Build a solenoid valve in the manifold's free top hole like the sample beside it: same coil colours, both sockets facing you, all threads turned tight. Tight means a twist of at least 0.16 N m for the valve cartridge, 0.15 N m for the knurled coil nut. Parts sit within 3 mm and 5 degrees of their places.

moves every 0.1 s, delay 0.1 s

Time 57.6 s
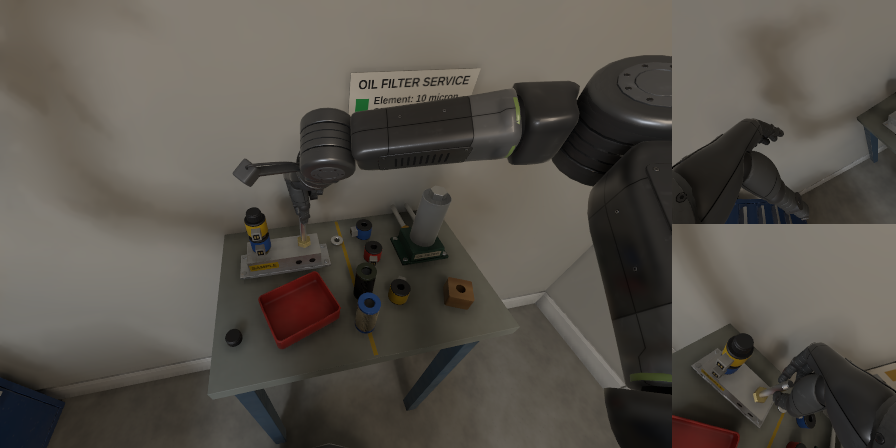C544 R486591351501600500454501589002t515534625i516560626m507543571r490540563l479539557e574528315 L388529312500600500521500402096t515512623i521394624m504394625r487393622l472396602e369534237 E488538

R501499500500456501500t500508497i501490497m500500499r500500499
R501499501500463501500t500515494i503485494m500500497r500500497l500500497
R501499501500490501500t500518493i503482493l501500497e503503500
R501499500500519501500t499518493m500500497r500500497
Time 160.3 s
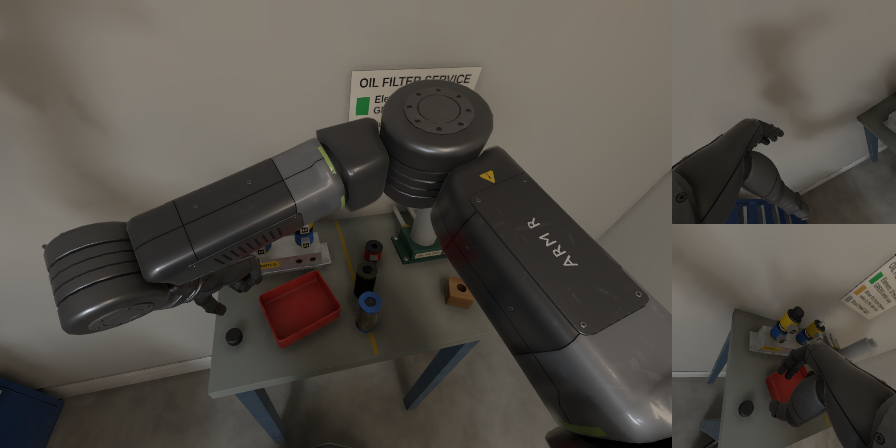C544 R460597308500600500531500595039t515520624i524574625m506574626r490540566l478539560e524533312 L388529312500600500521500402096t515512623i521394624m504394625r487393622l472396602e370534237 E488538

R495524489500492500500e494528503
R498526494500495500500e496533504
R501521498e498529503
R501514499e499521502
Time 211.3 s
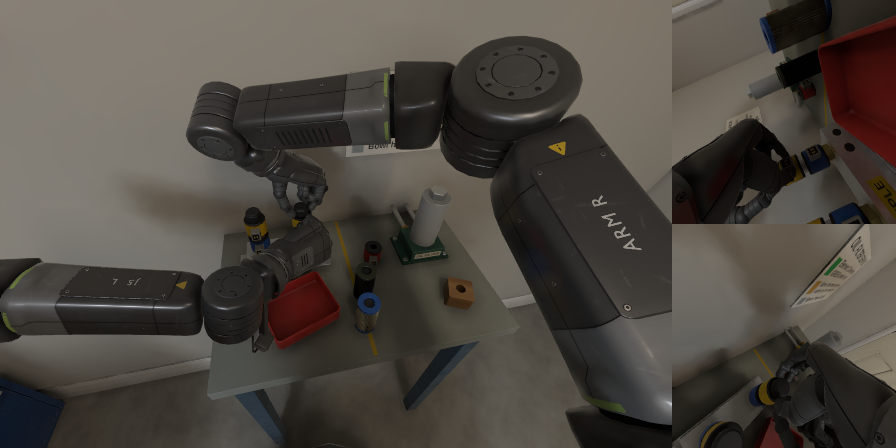C544 R485586351500600500581500558027t508525624i524566625m507568625r490541556l478541551e539525314 L487594342481531593402500480004t516467624i516440625m507455562r490457556l478458551e398560281 E488538

R501499498500492500500t505499501r500500507l501497504
R501498498501485500500t504499501r500500505l501498504
R501498499501477500500i500501501r500500504l500500503 Lt501486495
R501498499500467500500l500500503e527491500
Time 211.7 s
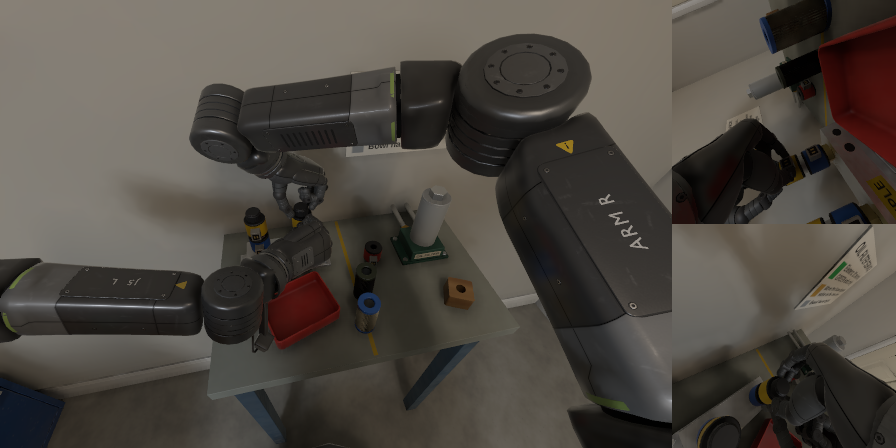C544 R485586350500600500575500566031t513524624i523569625m507569625r490540563l479539556e542524314 L487594342481531593402500480004t516467624i516440625m507455562r490457556l478458551e398560281 E488538

R501499499500457500500r500500502
R501499499500451500500m500500501
R501499499500450500500l500500501e547504501
R501499499500456500500
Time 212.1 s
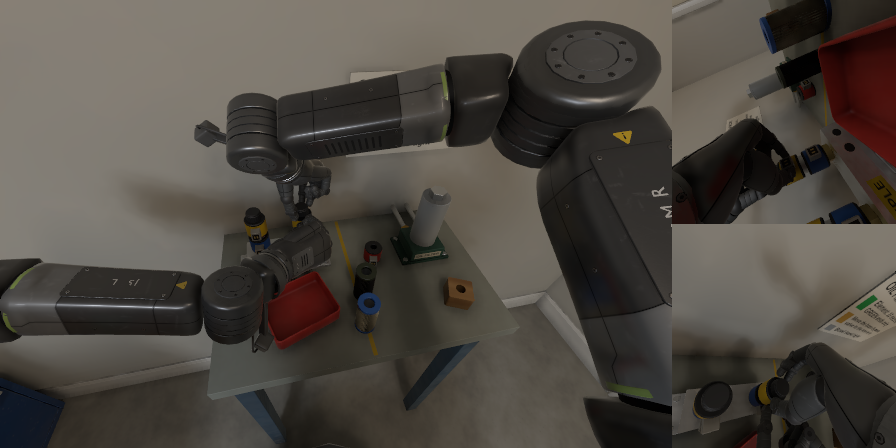C544 R485586350500600500530500595031t514523625i524570626m507570625r490540566l479539559e555522315 L487594342481531593402500480004t515467624i516440625m507455562r490457556l478458551e398560281 E488538

R501498499500465500500
R500499499500479501500
R500499499
R500499499500498500500
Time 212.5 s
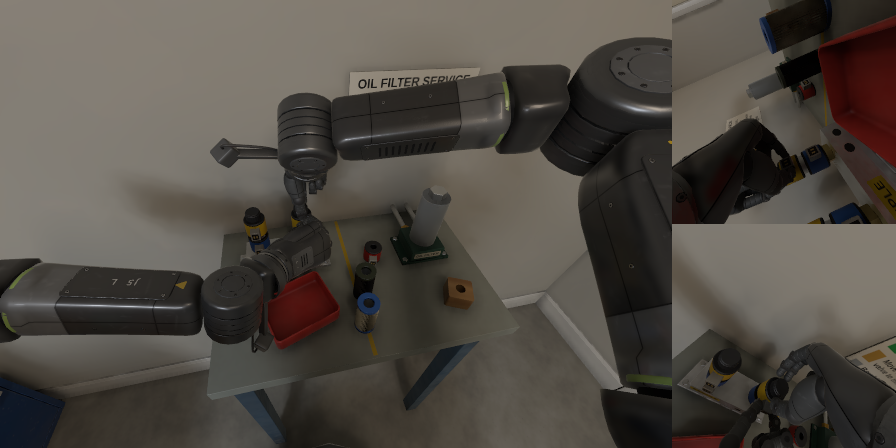C544 R485585350500600500481500598031t514523625i524570626m507570626r490540566l478539559e568525315 L487594342481531593402500480004t515467624i516440625m507455562r490457556l478458551e398560281 E488538

R500499499
hold
Rt501506500i500494500m500495500
Rm500494500
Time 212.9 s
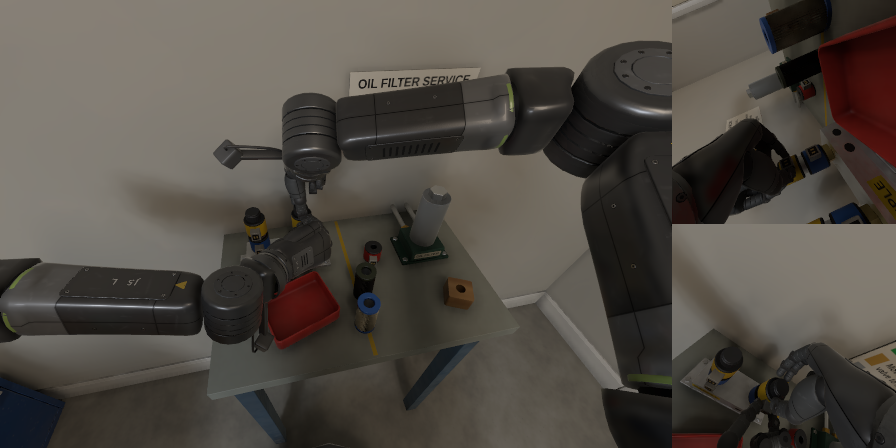C544 R485586350500600500480500598031t514523625i524570626m507570626r490540566l478539559e568524315 L487594342481531593402500480004t515467624i516440625m507455562r490457556l478458551e398560281 E488538

R501499499500502500500t501506500i500493500m500494500
R501499499500505500500t500500499i500493500m500494500
R500499499500509500500t500505499i500497499m500497499e490496500
R500500499500511500500t502518495i499492497m499491496r500500498l501500499
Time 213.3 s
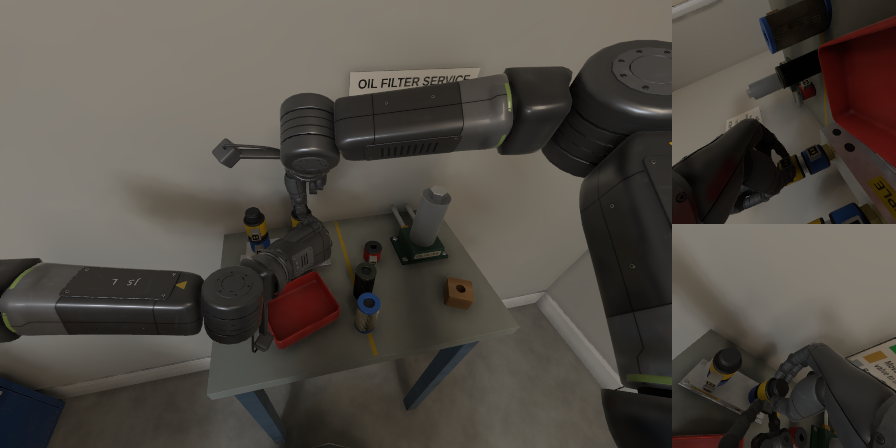C544 R485585351500600500484500599023t515526625i524563626m507564627r490540566l478539559e568524315 L487594342481531593402500480004t515467624i516440625m507455562r490457556l478458551e398560281 E488538

R500499498500511500500t503531489i498487495m499486493r500500497l501500497
R501499499500511500500t505535486i497484494m499483492
R501499499500512500500m499483492r500500497
R501499499500512500500t506534486i497484494m499482492r500500497l501500498
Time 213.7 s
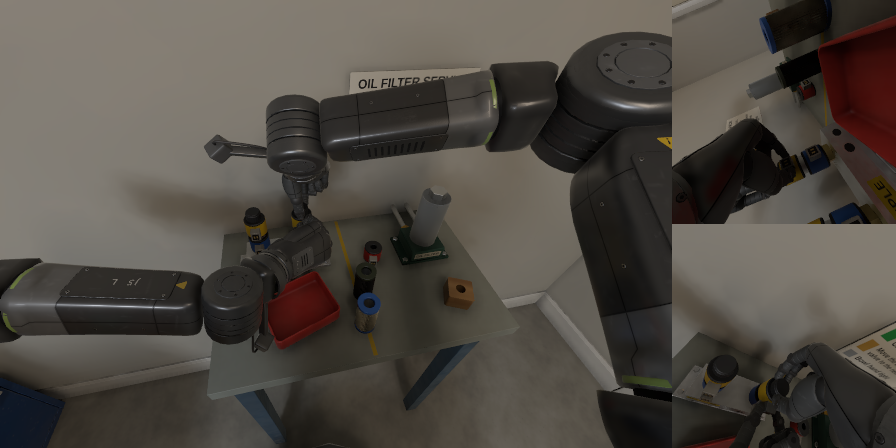C544 R485586350500600500499500600019t513529624i524561625m507564626r490540563l479539557e564523315 L487594342481531593402500480004t515467624i516440625m507455562r490457556l478458551e398560281 E488538

R501498499500512500500l501500498
R501498499500512500500t508534486m498482491r500500497l500500498
R501499499500512500500i496485494l500500498e487496499
R501499499500511500500t510534486r500500497l500500498
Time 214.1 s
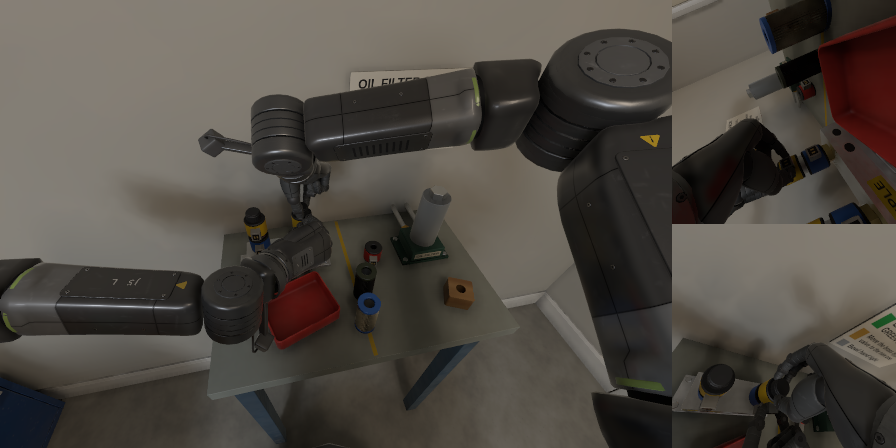C544 R485586350500600500515500599017t511530624i525560625m506564626r491540560l479539554e560523315 L487594342481531593402500480004t515467624i516440625m507455562r490457556l478458551e398560281 E488538

R501498499500511499500
R502498499500512499500t512533486r499501498l500501498
R502499499500513500500
R502498499500512500500t514533486i496485494
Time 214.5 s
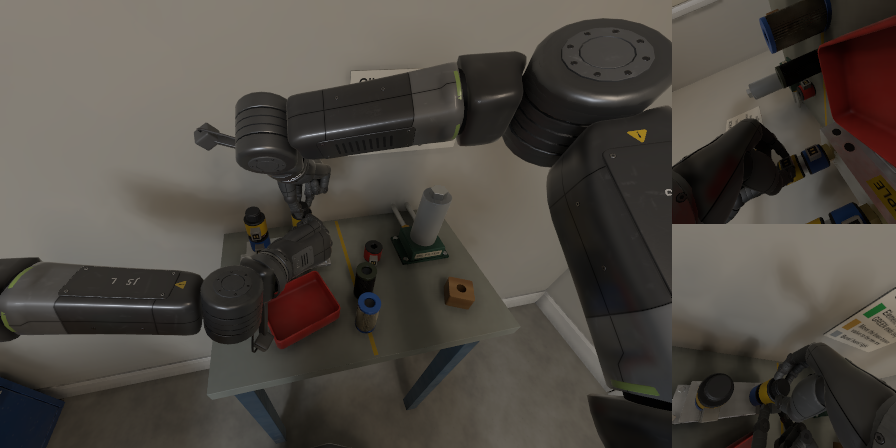C544 R485585350500600500530500595017t509530624i525560625m505564625r490540557l479540552e555521314 L488594342481531593402500480004t515467624i516440625m507455562r490457556l478458551e398560281 E488538

R502498499500512500500r500502499l500501499
R502498499500512500500
R502498499500512500500t515533486i496484494
R502498499500509500500
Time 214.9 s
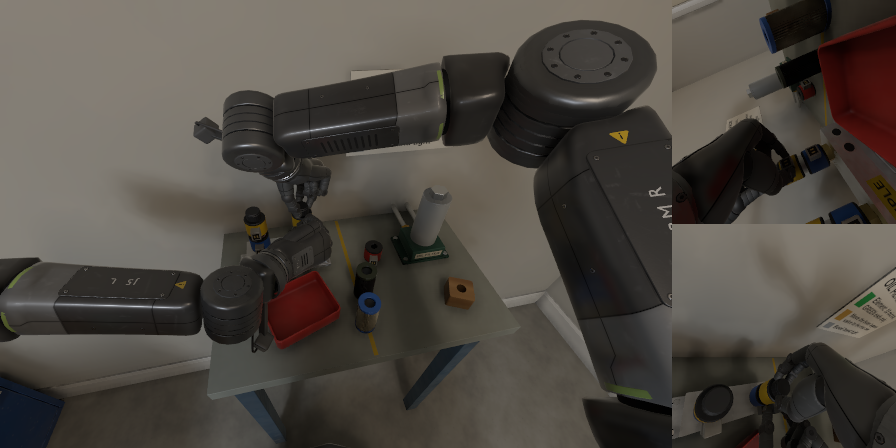C544 R485585350500600500546500589016t509531624i525560625m505564625r490542556l478541551e551522314 L488594342481531593402500480004t515467624i516440625m507455562r490457556l478458551e398560281 E488538

R502498499500506500500t516533485r500501499l500501500
R502498499500505500500
R502498499500505500500t517534485i495484493
R502498499500505500500
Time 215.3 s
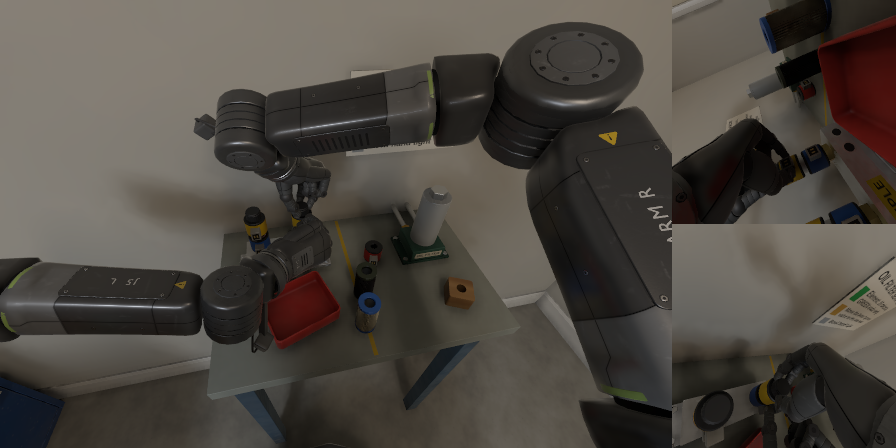C544 R485585350500600500551500586016t509531624i525560625m505564625r490543556l478542551e550522315 L487594342481531593402500480004t515467624i516440625m507455562r490457556l478458551e398560281 E488538

R502498499500505500500
R502499499500505500500t518534485i496483493
R502499499500505500500
R502498498500505500500
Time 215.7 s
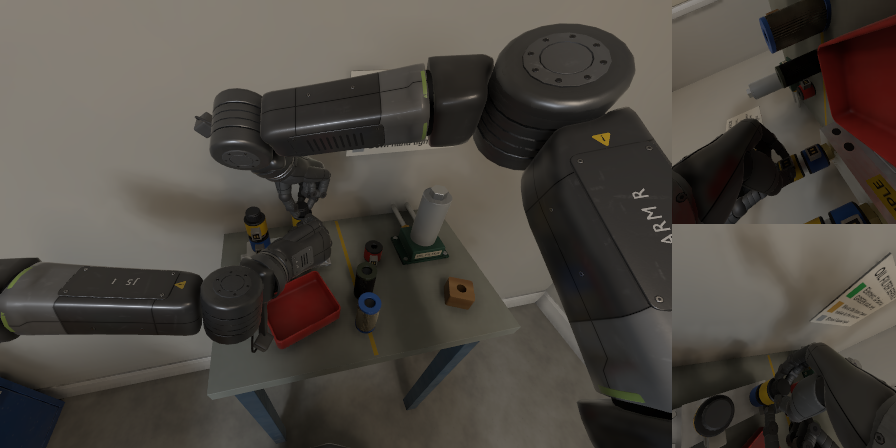C544 R485585350500600500556500583017t512530624i524561625m505564625r490543556l478542551e548522315 L487594342481531593402500480005t515468624i516441625m507455562r490457556l478458551e398560281 E488538

R502499499500505500500
R502499499500505500500
R502498499500506500500
R502499499500508500500 Lt503484495i502511496
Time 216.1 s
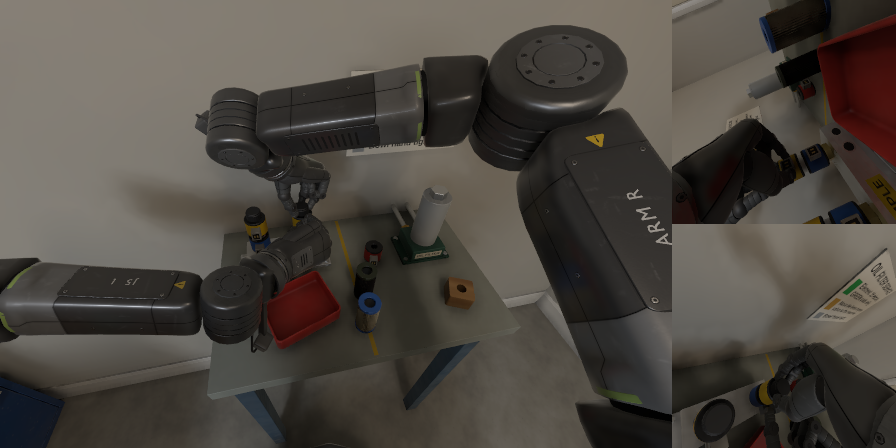C544 R485585350500600500560500580017t513530624i524561625m505564625r490543556l478542551e547523315 L487594342481531593402500480005t515469624i516442625m507455562r490457556l478458551e398560281 E488538

R502499499500511500500e489501499
R502499498500513500500
R502498498500512500500
R502498498499509500500 Li501509497
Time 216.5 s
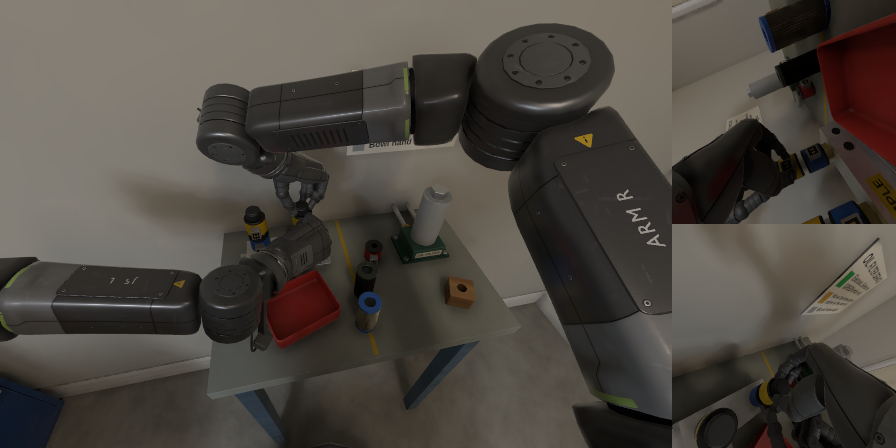C545 R485585350500600500570500572017t513530624i524561625m505564625r490543556l478542551e544522314 L487594342481531593402500480006t515470625i516443624m507455562r490457556l478458551e398559281 E488538

R502499498499506500500
R502499498500505500500
R502499498500505500500t516534484i496482492
R502499498500506500500
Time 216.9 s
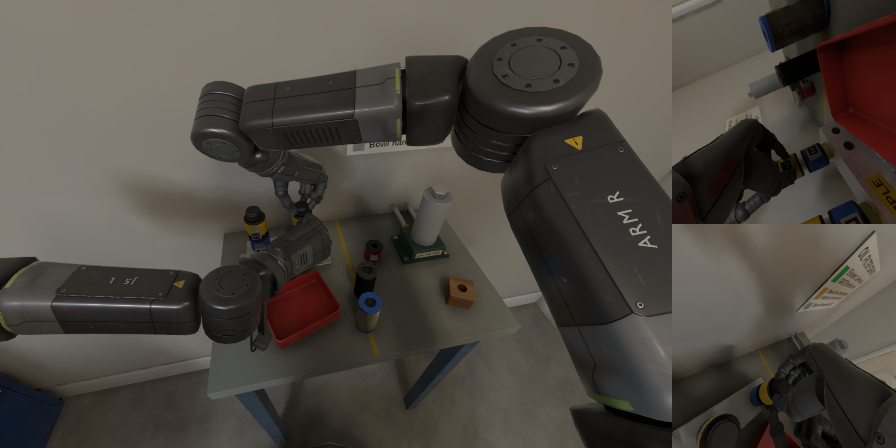C545 R485585350500600500575500566015t520532624i524560625m505564625r490543556l478542551e542523314 L487594342481531593402500480006t515470625i516443624m507455562r490457556l478458551e398559281 E488538

R503499497499505500500t507530486m501481491
R501498494499504500500t490513494i498489495m501485493 L503498498
R499497493500504500500t490508497
R498498493500504500500t490510496i498487495m499486494 Lt503481495i501507498
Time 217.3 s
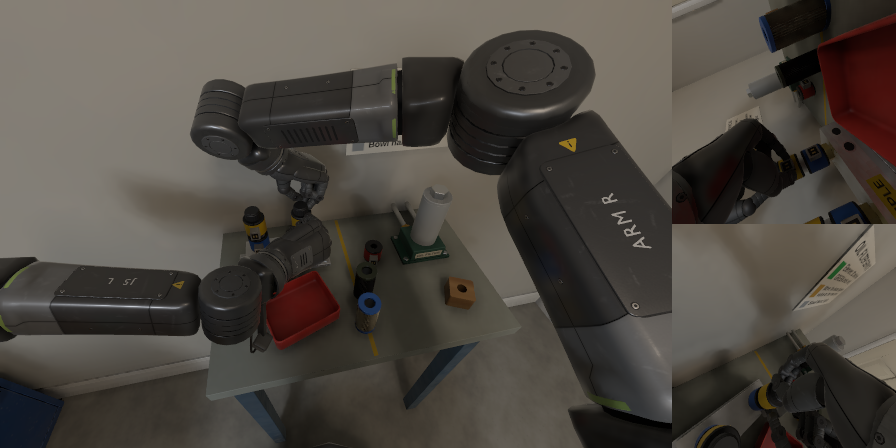C545 R486585351500600500579500561000t530552616i523557624m507559624r490543556l478542551e541524313 L487593341480531593402500479006t515471625i516444624m507455562r490457556l478458551e398559280 E488538

R498498493499503500500i498486495
R499498493499503500500t490511495m498484493
R499498493499504500500t490512494i498485494
R498498493499507500500m498483492
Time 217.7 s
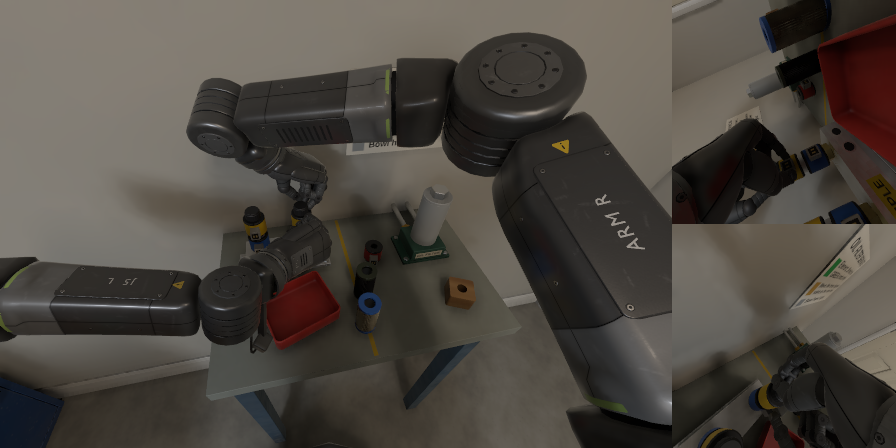C545 R486585351500600501582499557000t529552617i523557624m506559625r490543556l478542551e540524313 L487593341481531593402500479006t515470625i516443624m507455562r490457556l478458551e398559280 E488538

R498499493499508501500i497484494
hold
Rt491513494
R497499493499500500500m501483492
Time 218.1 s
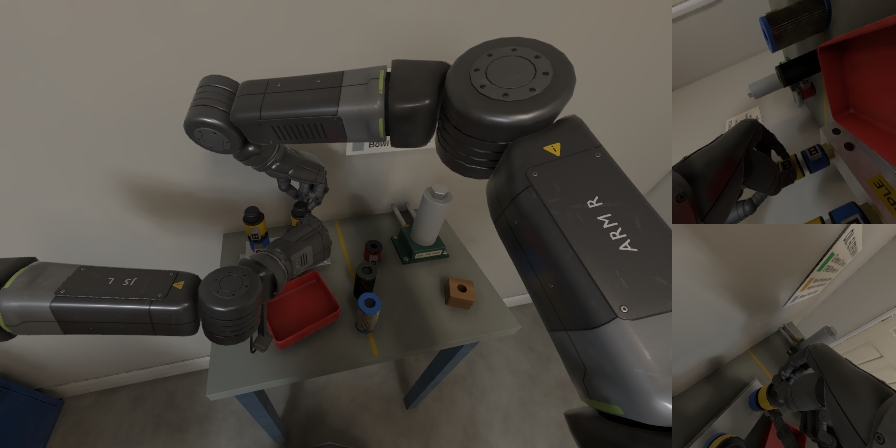C545 R486585351500600501587500549000t528552617i522556625m504559625r490543556l478542551e538525313 L487593341480531593402500479006t515470625i516443624m507455562r490457556l478458551e398559280 E488538

Ri498484493
Rt492514492i498483493
R500499498500500500500m499482491
hold
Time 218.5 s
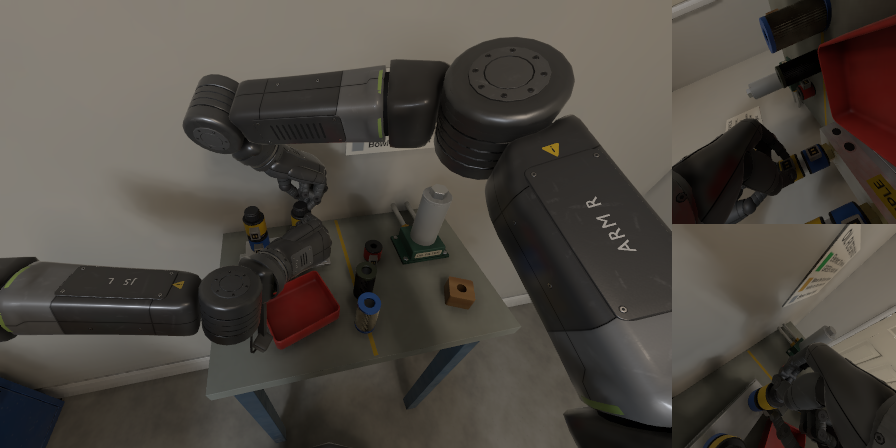C545 R486585351500600501587499549000t528552618i522557625m506558626r490543556l478542551e538525313 L487593341480531593402500479006t515470625i516443625m507455562r490457556l478458551e398559280 E488538

Ri498482493
hold
R500499499500500500500t493515492
hold
hold
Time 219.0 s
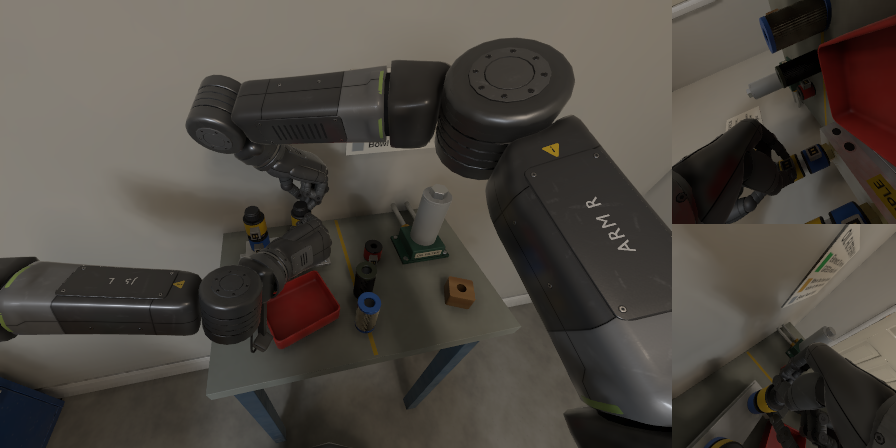C545 R487585352501600501588499548000t526552618i520556625m505554625r490543556l478542551e538525314 L487593342480531593402500479005t515469625i516442625m507455562r490457556l478458551e398559281 E488538

R498498497t494515491
Ri500483493m500487493
Rt496511492i500485494m500489494r500500501
Rt494496499i501495498m500499498r500499502l500500502
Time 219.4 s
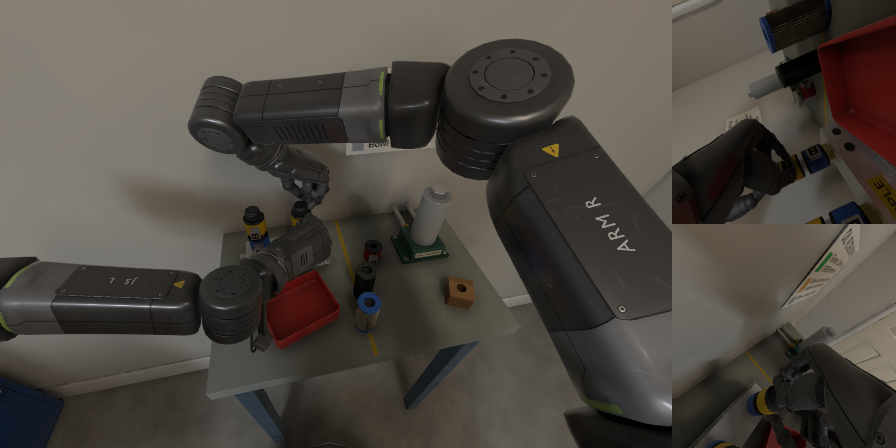C545 R488585352501600501588498548000t526552619i520556625m505552624r490543556l478542551e538525314 L487593342480531593402500479005t516469625i516442625m507455562r490457556l478458551e398559281 E488538

Rt491478503i502511501m501512500r500498506l501498504
Rt490471505i501518503m501515501r500497507l501497507
Rt490470506i501516502m501517502r500499507l500498504
Rt488469506i501508500m500509501
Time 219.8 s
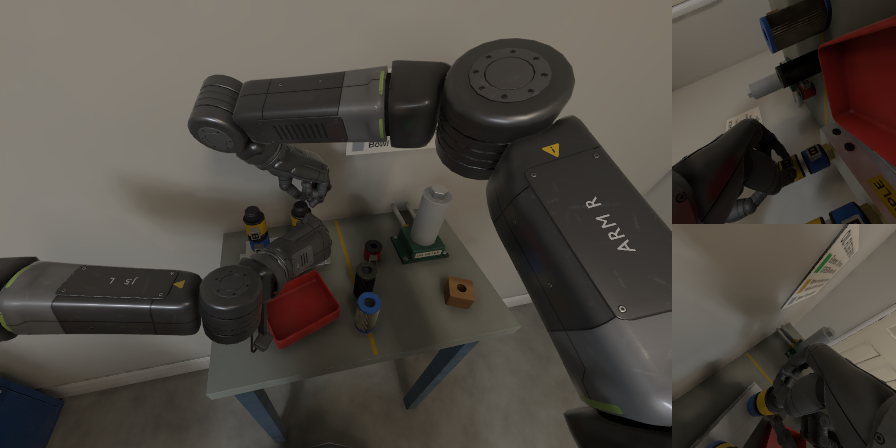C545 R488585353501600502588498548002t525546617i522564627m506561624r490541561l479540555e538525314 L487593342481531593402500480005t516468625i516442625m507455562r490457556l478458551e398559281 E488538

Rt486468506i501501499r500500502l500500502
Rt484468506i501499499r500500502
Rt482467505
Rt480468504l501500501
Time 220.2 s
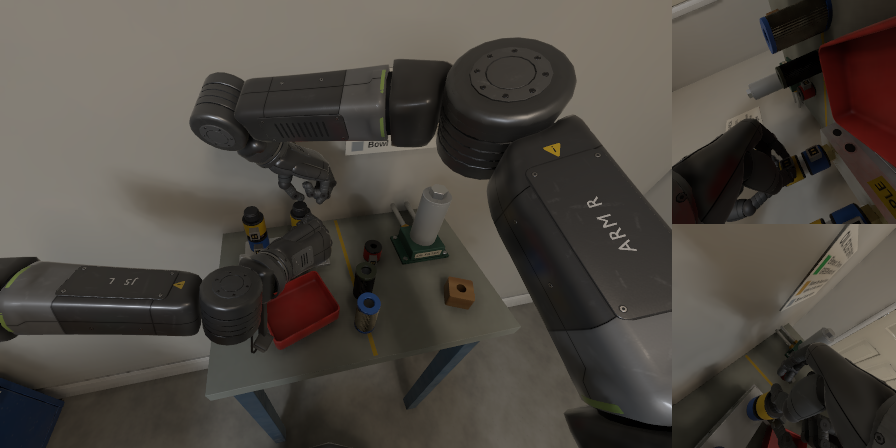C545 R488584353501600502588498547018t524538619i523572627m506570625r490540565l478539558e538525313 L487593341481531593402500479005t516468625i516441625m507455562r490457556l478458551e397559280 E488538

R493502489498495500500t479470503
R490503485497491501500t478470503i501499499 Li502512496
R489503483497484501500t476469502
R490503483497475500500t474467502
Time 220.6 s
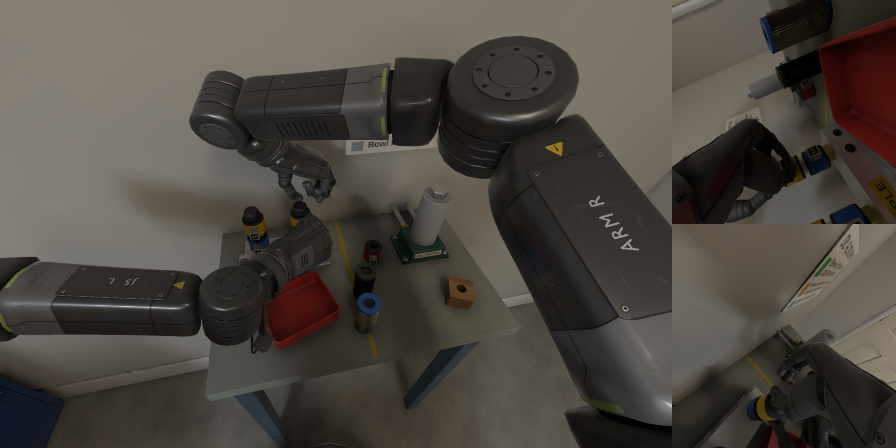C545 R487584353500600502586499551017t524539620i523570626m506570625r490540566l479539559e539524313 L488593341481532593402500480004t516467624i516440625m507455562r490457556l478458551e397559280 E488538

R492503485498465499500t471463502
R493503485498453499500t469461502e533492501
R495503484498444500500t468458501
R498503484498440499500t466456500
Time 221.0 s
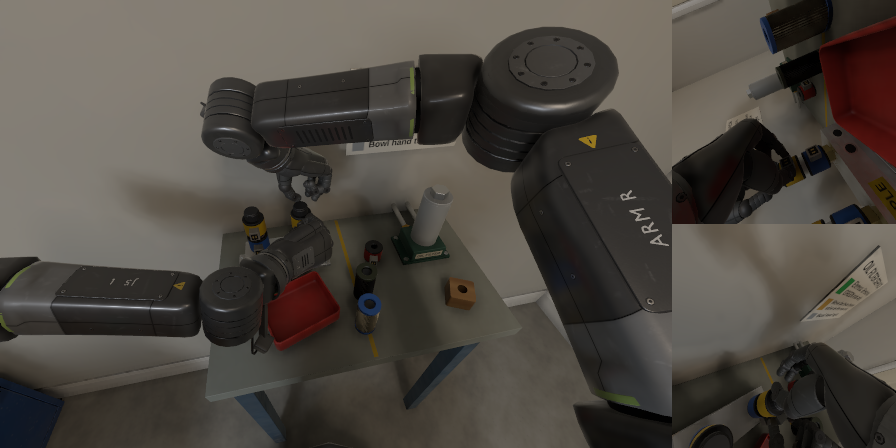C545 R486584352500600502561499579013t524542619i524570625m506570625r490540566l479539559e547522313 L488593340481532593402500480004t516466624i515439626m507455562r490457556l478458551e398559280 E488538

R500502484498444499500t466452500
R503502484498453498500e541509500
R506502484499467498500t468448500e530507499
R508501485499482499500t470447500e516504499 Lt501489496i502516495
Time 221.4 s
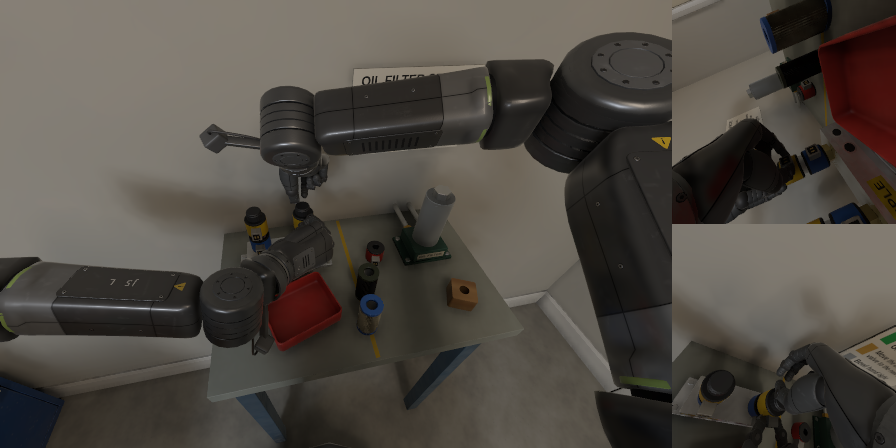C545 R485584352499600501496499600007t520548618i524570625m506570625r490540566l479539559e565523313 L489593340481532593402501480002t516464624i515437626m507455562r490457556l478458551e399559279 E488538

R509501487t471445501
Rt473444501
Rt474444502
R511501487t475444502
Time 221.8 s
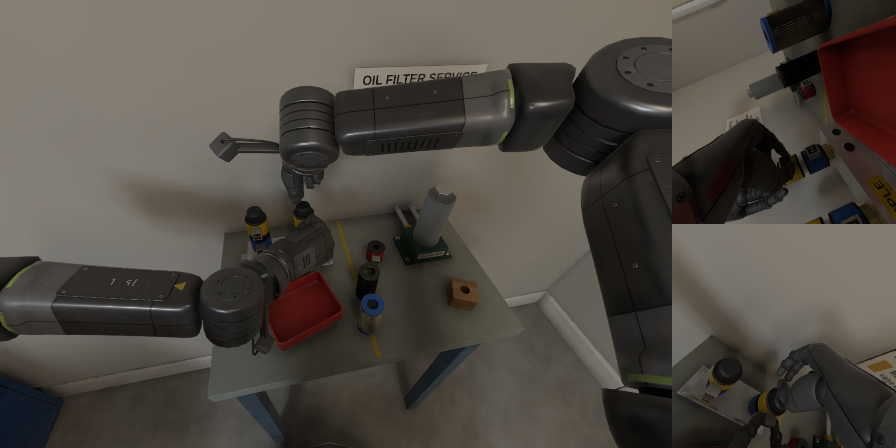C545 R484584351499600501481499598005t518550618i524570625m506570625r490540566l479539559e569524312 L489593340481532593402501480002t516464623i515437626m507455562r490457556l478458551e400559280 E488538

R515502483498500498500t476443502
R519502478497500497500t484461507i500498500m500498500
R519502479t492476508i500495500m500495500
R502497498501500501500t489461510i500498500m500498500 L503498497
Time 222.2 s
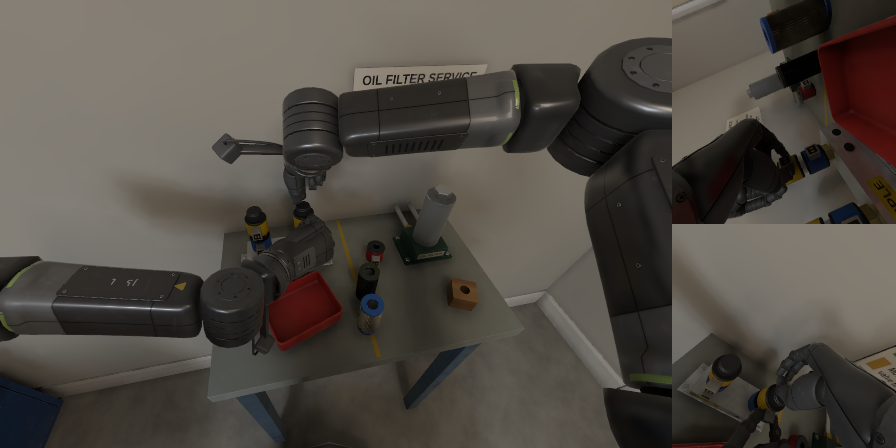C545 R487585349500600500481500598000t524558614i524569625m506569625r490540566l479539559e572524312 L489593340481532593402501480003t516464624i515437626m507455562r490457556l478458551e400559279 E488538

Rt485451512
Rt481444510 Li503517494
Rt481448506 L501498498500501500500
Rt480449505 L502498497
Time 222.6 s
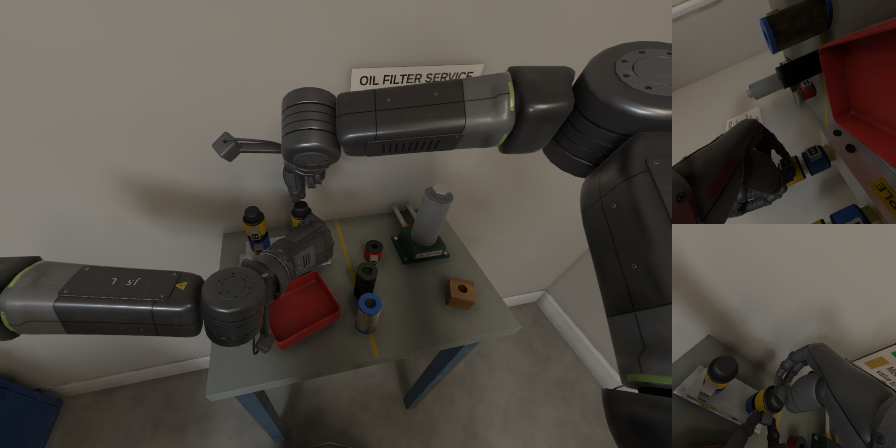C545 R485584352498600502482498598003t524549617i524568625m506568625r490540566l479539559e569525313 L488593340481531593402500479004t516466624i515439626m507455562r490457556l478458551e399559280 E488538

R504499491t479449504
R503498493t479448504 L502498497
R503497495t480448503
R502494497t479450502
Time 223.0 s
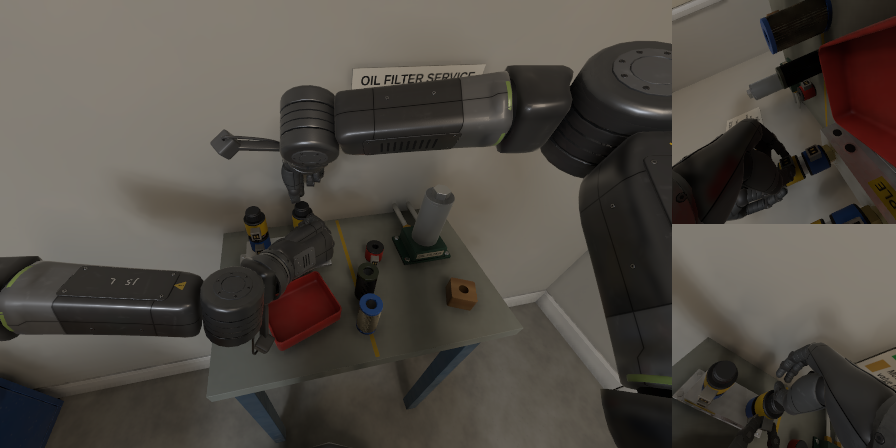C545 R484584353498600502482497598009t520543620i524568625m506568625r490540566l479539559e568525313 L489593340481532593402500480003t516466624i516439626m507455562r490457556l478458551e399559280 E488538

R503491497
R504488494
R506486491499498499500t480453498i500504500m500504500
R505495492499497499500t490468497i500506500m500505500
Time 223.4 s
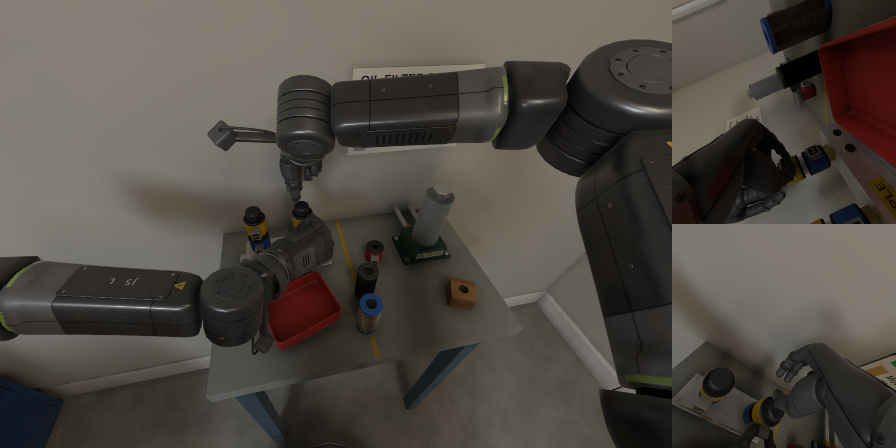C545 R484580354498600502482498598043t504510625i524568625m506568625r490540566l479539559e568524313 L488593341481531593402500480004t516466624i516439626m507455562r490457556l478458551e398559280 E488538

R501497498499494500500t510511501
R500499497499489500500t514524503e509502499
R502498494500485499500t513523502
R504496491500482499500t506513500
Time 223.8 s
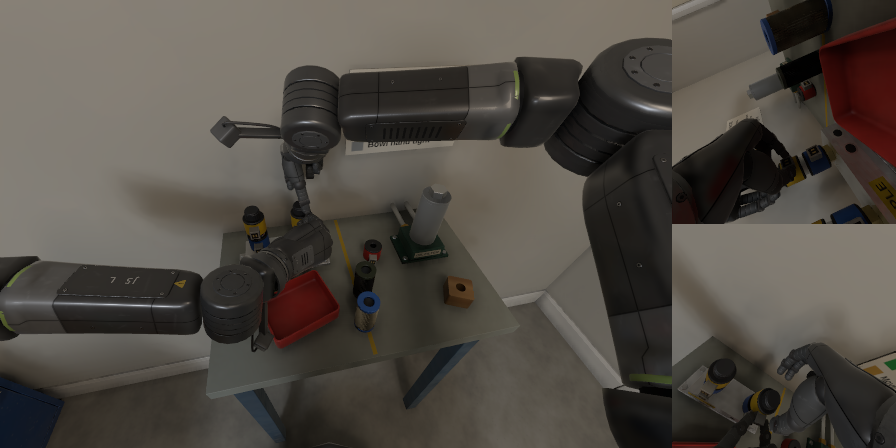C545 R484580353499600500474499597051t509507624i524573625m506573625r490540566l479539559e569524314 L488593342481531593402500480004t516466624i516440626m507455562r490457556l478458551e398559281 E488538

R504496490500482499500
R504497490499482500500
R503497490499483500500
R503497493499486500500
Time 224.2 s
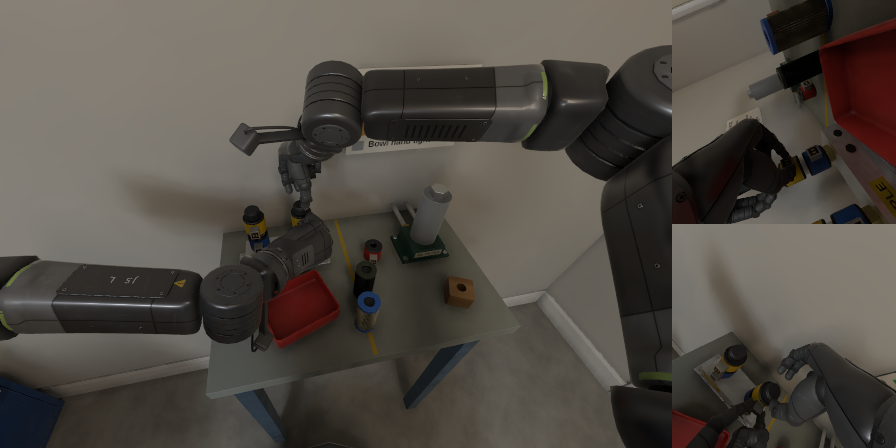C545 R485579350500600500452500588038t515520624i524574625m506573625r490540566l479539559e575525313 L488593342481531593402500480004t516466624i516440625m507455562r490457556l478458551e398559281 E488538

R502498495500490499500
Re501498499
R500498498500498500500
R500498498
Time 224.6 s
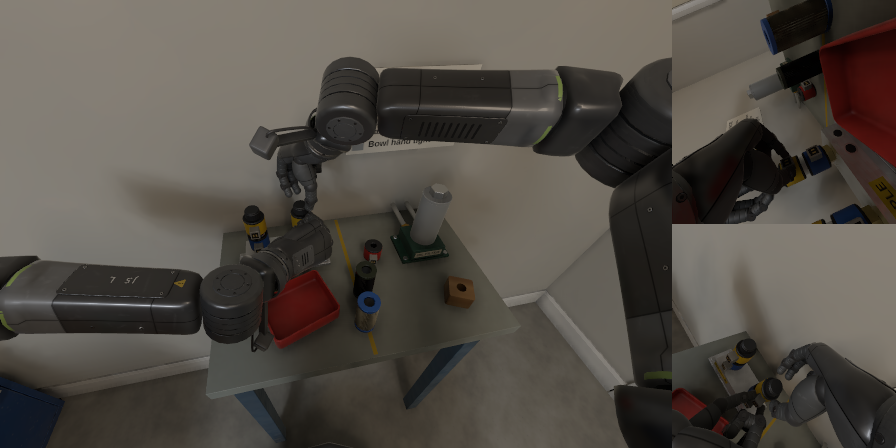C545 R486579348501600499439501579038t515520624i524574625m506573625r490540566l479539559e579527313 L488593342481531593402500480004t516466624i516440625m507455562r490457556l478458551e398559281 E488538

hold
hold
hold
R500500500
R499501501
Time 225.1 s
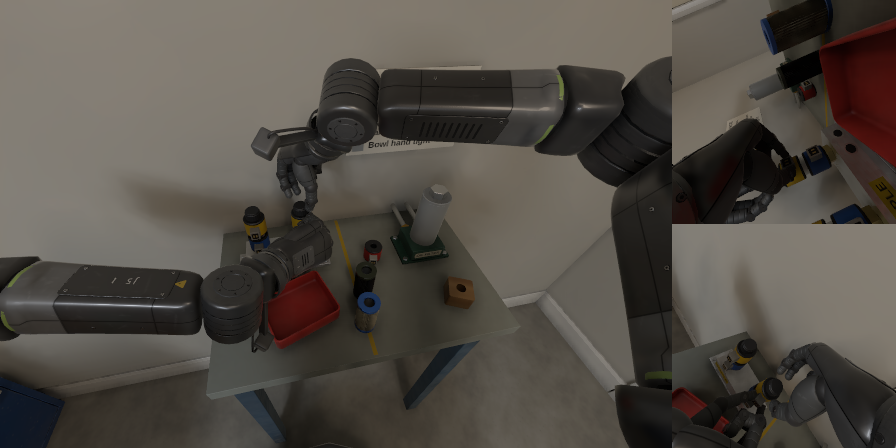C544 R486579348500600499439501579038t515520624i524574625m506573625r490540566l479539559e579526313 L488593342481531593402500480004t516466624i516440625m507455562r490457556l478458551e398559281 E488538

R498503502500501500500
R498504503
R499507503501501500500 Lt500486496
R500509502
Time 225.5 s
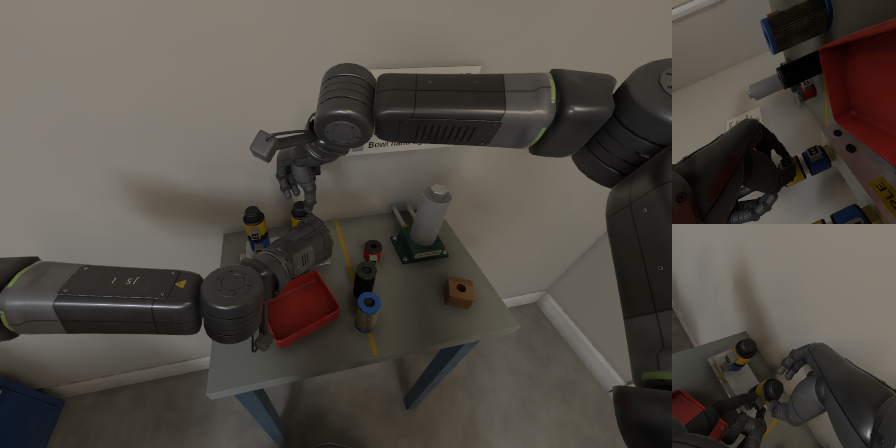C544 R485580349500600499440501580038t515520624i524574625m506573625r490540566l479539559e578527313 L488593342481531593402500480004t516466624i516440625m507455562r490457556l478458551e398559281 E488538

R500510499
R500509499t500502500i500497500m500498500
R500506499t501502500i500499500m500499500
R500503499t501508498i499496499m500496499r500500498l500500499
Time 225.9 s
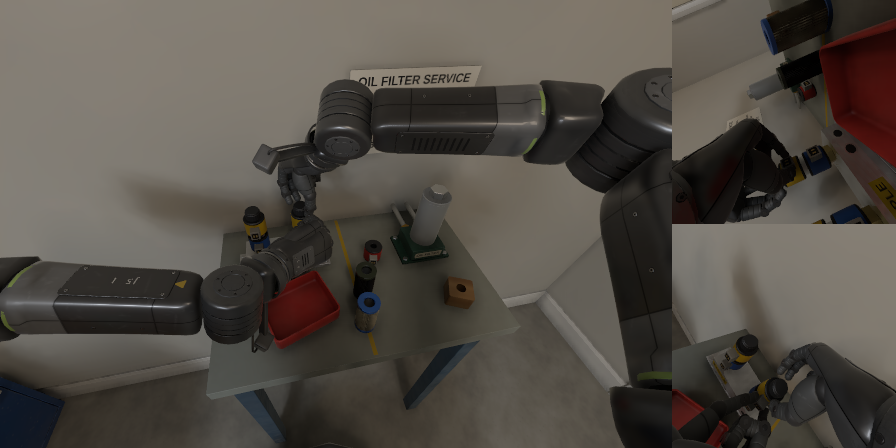C544 R485585350500600500440501580036t515521624i524572625m506572625r490540566l479539559e578529314 L488593342481531593402500480004t516466624i516440625m507455562r490457556l478458551e398559281 E488538

Rt501500500i500499500m501500500r500500499l500500501
Rt500505499i500497499m500497499l500500499
Rt500499501i500500501m500499501r500500501l500500501
Rt500503500i500496500m500496500
Rt500502501m500496501
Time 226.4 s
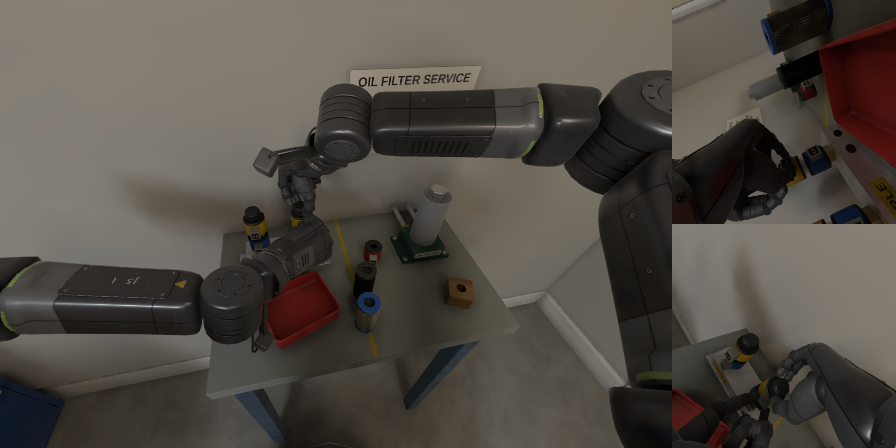C544 R485585350500600500440500580029t515525624i524570625m506569625r490540566l479539559e578530314 L488593342481531593402500480004t516466624i516440625m507455562r490457556l478458551e398559281 E488538

Rt500504500i500495500m500495500
Rt500504500i500496500m500495500
Rt500499500i500496500m500495500
Rm500500499
Rt500507498m500497498r500500499l500500499
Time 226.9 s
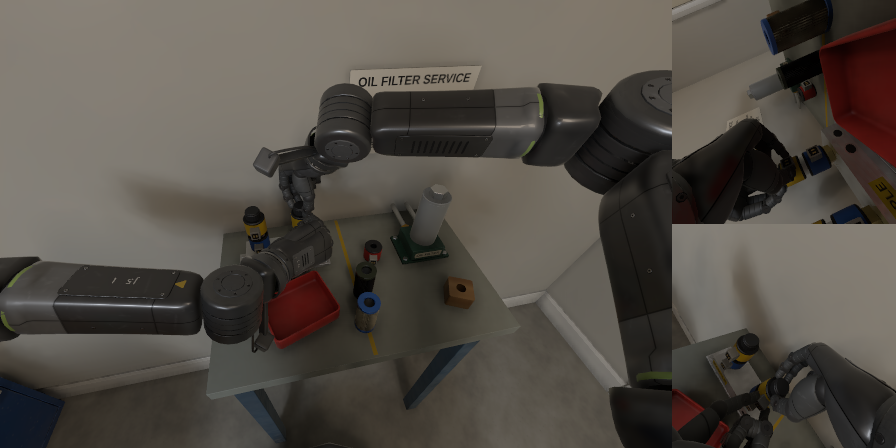C544 R485585350500600500440500580023t515526625i524564625m506564626r490540566l479539560e578530314 L488594342481531593402500480004t516466624i516440625m507455562r490457556l478458551e398559281 E488538

Rt501515496i499496498m500495497r500500497l500500497
Rt501520495i499493498m500492497l501500497
Rt501518495r500500497
Rt500511497i499495499m499494498r500500497l501501497
hold
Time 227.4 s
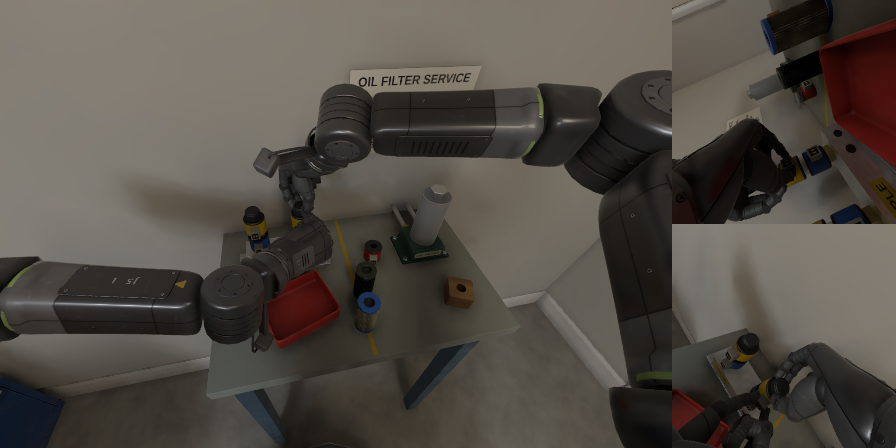C544 R485585350500600500440500580020t516529624i524564625m507564625r490540563l479539557e578530314 L488593342481531593402500480004t516466624i516440625m507455562r490457556l478458551e398559281 E488538

Rr500500497
Rm500494498r500500497l500500498
hold
Rr499501497l500500498
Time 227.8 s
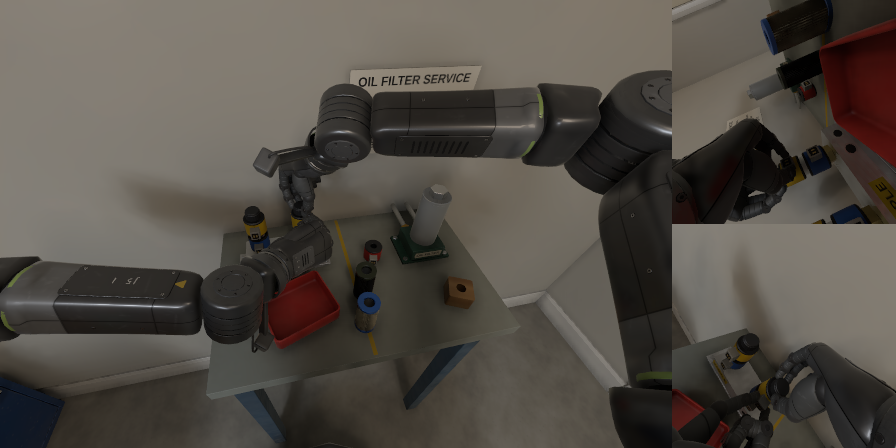C544 R485585350500600500440500580021t516528624i524564625m506564625r491540559l479540554e578530314 L488593342481531593402500480004t516466624i516440625m507455562r490457556l478458551e398559281 E488538

L500499498500501500500
L500499498500502500500
Rr500501499l500501499 L499499498500504500500
L498498498500505500500
L497498498500505500500
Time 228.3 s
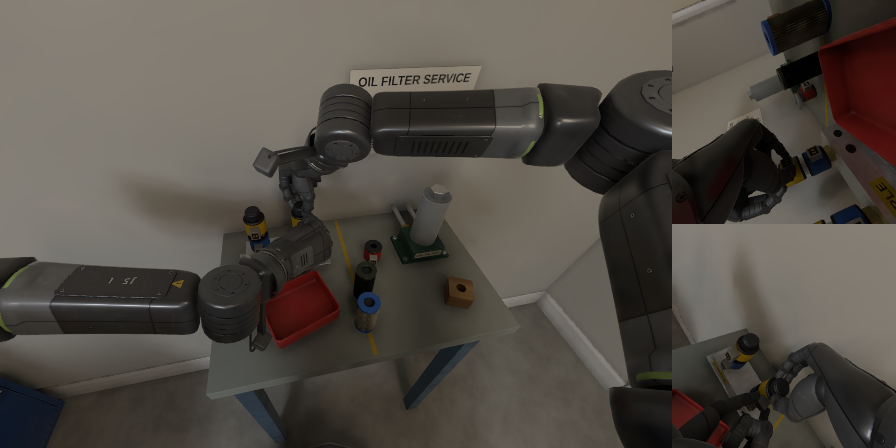C544 R485585350500600500440500580021t516528624i524564625m506564625r490541557l479540552e578530314 L488594342483531593402500482004t516466624i516440625m507455562r490457556l478458551e397559281 E488538

Rr500501499l500501499 L498499498500504500500
L499499498500503500500t499488496
hold
hold
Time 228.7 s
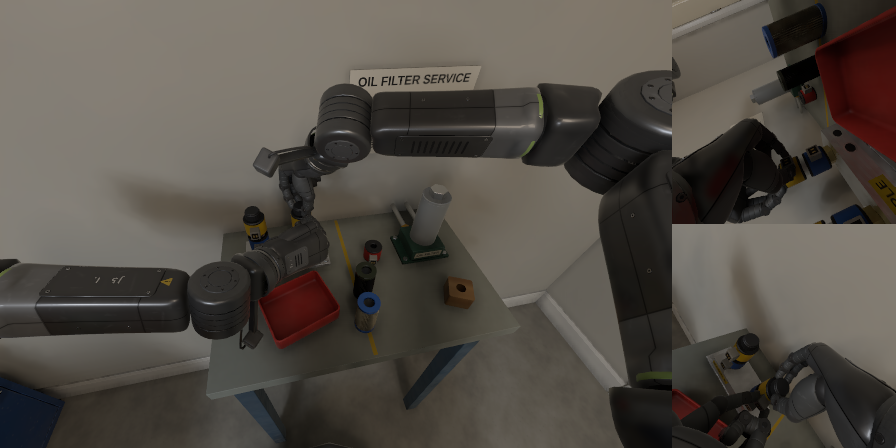C544 R485585350500600500440500580021t516528624i524564625m506564625r490542556l478542551e578530314 L487594342489532594401500488003t516466624i515439626m507455562r490457556l478458551e394559279 E488538

hold
R500499499500497500500t500515496i499493498m500493498r500501500
R500499499500494500500
R500499499500492500500t500516496m500492498
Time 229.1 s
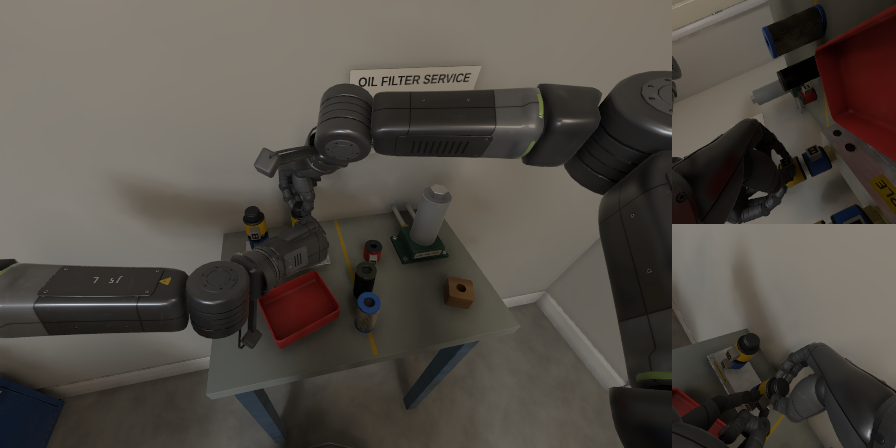C544 R485585350500600500437500578021t516528624i524564625m506564625r490543556l478542551e578530314 L487594342489532594401500488003t515466624i515439626m507455562r490457556l478458551e394558279 E488538

R500498499500491500500
R500499499500490500500t500518494i499491497m500492497
R500499499500489500500t499521493i499490497m500491496
R500499499500489500500t499523492i499489496m500491496 L499498498
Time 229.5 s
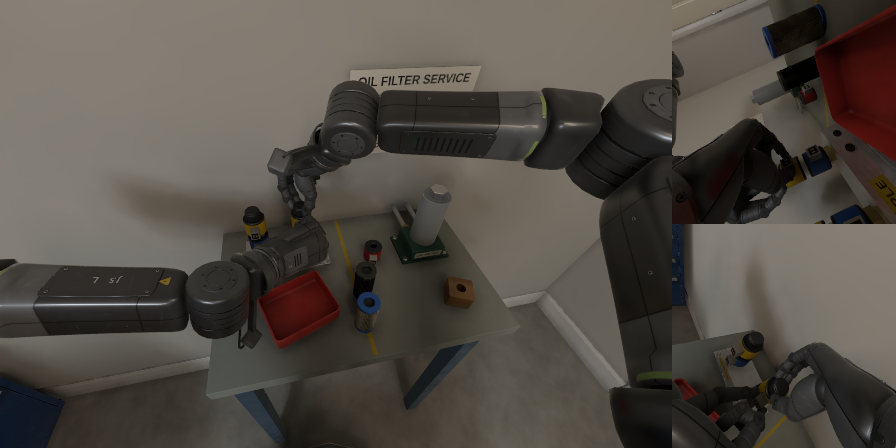C544 R485585350501600500428501569020t517529624i524564625m506563625r490543556l478542551e580532314 L487594342489532594401500488004t515466624i515439626m507455562r490457556l478458551e394558279 E488538

R499499498500489501500
R499498498500490501500t498522492e502502500
R499498498500490500500
R499498498500489500500
